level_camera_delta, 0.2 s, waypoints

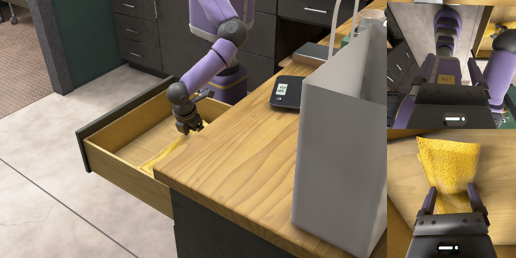R -47 744 1044, 19 95 24, 76 0 -65, 60. L 194 359 1228, 0 100 0, -72 0 -69, 68. Camera 1478, -4 57 82, 100 7 0

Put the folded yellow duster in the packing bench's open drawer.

R500498500500500500507 L500500500500500500500
